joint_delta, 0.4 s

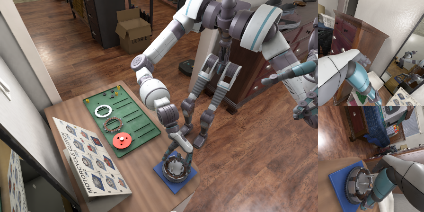R joints 80 15 -68 87 58 -48 -53, 759 215 82, 54 14 -83, -23 97 1, 76, tips 22 -9 153, 22 121 155, 9 55 92. L joints 47 56 24 138 52 -91 94, 598 408 557, 67 -50 -54, -64 -76 -9, 119, tips 21 13 152, 30 -130 154, 6 -130 154. Torso joints 448. Base. Camera 1135 363 899, -54 -41 -73, -64 76 5

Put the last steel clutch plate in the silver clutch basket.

R509551536564509449572497t500503501i500501500m500500501 L501501498500500500501500
